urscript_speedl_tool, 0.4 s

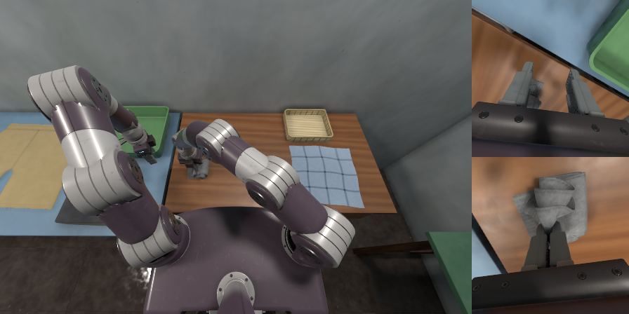R -194 782 391, 1 100 -1, 100 -1 0, 8. L -358 680 392, 0 100 0, -34 0 94, 48. Base. Head 0 60. Camera 1643, 0 87 49, 100 0 0

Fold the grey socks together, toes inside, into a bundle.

speedl(in_tool([-0.001, -0.016, 0.028, 0.00, 0.00, 0.00]), a=5) # right
rq_move(240) # right
speedl(in_tool([0.000, 0.000, 0.000, 0.00, 0.00, 0.00]), a=5) # left
rq_move(124) # left
set_base([0.000, 0.000, 0.000])
set_head([0.00, 0.00])
